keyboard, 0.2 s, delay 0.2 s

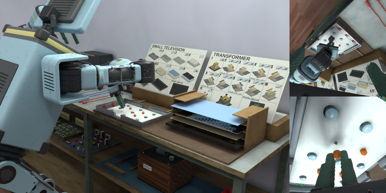R -107 499 1558, 40 91 -5, 12 0 99, 12. L -392 179 1674, 44 88 -19, 24 9 97, 110. Base. Camera 1353, 1 28 96, 100 -3 0

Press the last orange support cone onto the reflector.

R> f3 x5
